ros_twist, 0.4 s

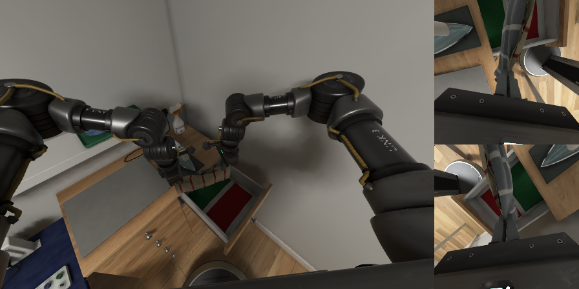R 507 -67 1056, 0 13 -99, 96 29 3, 5. L 454 114 1056, 6 -9 -99, -96 -28 -4, 3. Base. Head -5 45. Camera 131 -8 1574, 70 -6 -71, -9 -100 0

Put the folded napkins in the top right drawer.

right_twist: {linear: {x: 0.084, y: -0.059, z: -0.052}, angular: {x: -0.02, y: -0.01, z: 0.13}}
right_gripper: {position: 0.004}
left_twist: {linear: {x: 0.060, y: -0.071, z: -0.050}, angular: {x: 0.02, y: 0.01, z: 0.12}}
left_gripper: {position: 0.004}
cmd_vel: {linear: {x: 0.000, y: 0.000}, angular: {z: 0.000}}
head: {pan: 0.00, tilt: 0.00}
